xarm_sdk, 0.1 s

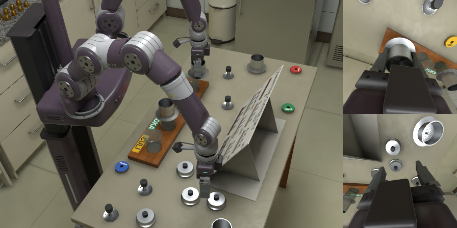R 473 -337 137, -1 0 -100, 0 -100 0, 84. L 382 254 131, -1 -1 -100, 0 -100 1, 60. Base. Camera 559 -1111 1137, -17 72 -67, 98 16 -7
right.set_servo_cartesian([472.8, -337.0, 136.5, -179.8, 0.6, -0.1])
right.set_gripper_position(760)
left.set_servo_cartesian([381.8, 254.0, 131.0, 179.6, 0.5, 0.2])
left.set_gripper_position(544)
base.move(0.0, 0.0, 0.0)

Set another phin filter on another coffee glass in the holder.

right.set_servo_cartesian([498.7, -384.3, 126.6, -180.0, 0.1, -0.4])
left.set_servo_cartesian([381.8, 253.9, 131.1, 179.6, 0.5, 0.2])
left.set_gripper_position(433)
